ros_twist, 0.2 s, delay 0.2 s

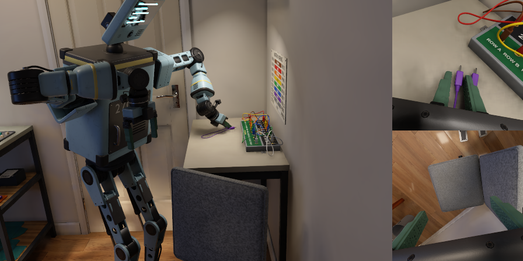R 377 -264 247, 0 0 -100, 1 100 0, 110. L 247 600 15, 27 70 -66, 93 -37 0, 22. Base. Camera 1125 -1091 637, -51 80 -32, 85 52 -6

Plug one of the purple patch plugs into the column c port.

right_twist: {linear: {x: 0.000, y: 0.000, z: 0.000}, angular: {x: 0.00, y: 0.00, z: 0.00}}
right_gripper: {position: 0.110}
left_twist: {linear: {x: 0.000, y: -0.002, z: 0.010}, angular: {x: 0.00, y: 0.00, z: 0.00}}
left_gripper: {position: 0.000}
cmd_vel: {linear: {x: 0.000, y: 0.000}, angular: {z: 0.00}}
